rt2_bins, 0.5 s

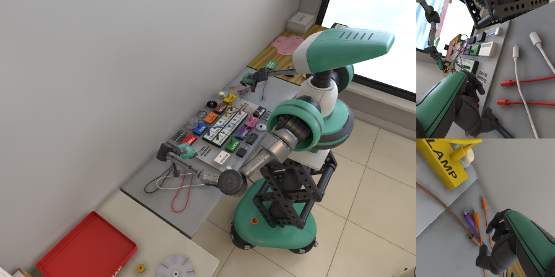R 479 -374 856, 2 -44 -90, 100 4 0, 13, tips 17 27 107, 17 67 108, 6 43 74, -10 40 66, -21 39 60. L 447 341 875, 31 -23 -92, 52 85 -3, 17, tips 17 -25 106, 17 -69 108, 6 -44 74, -10 -40 66, -22 -39 60. Base. Camera -98 951 1942, 37 -55 -75, -83 -56 0

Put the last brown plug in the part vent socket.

0 128 128 125 129 128 127 220 128 128 128 128 128 128 128 128 128 128 128 128 128 128 128 127 129 111 128 120 119 209 128 128 128 128 128 128 128 128 128 128 128 128 128 128 128 128 128 128
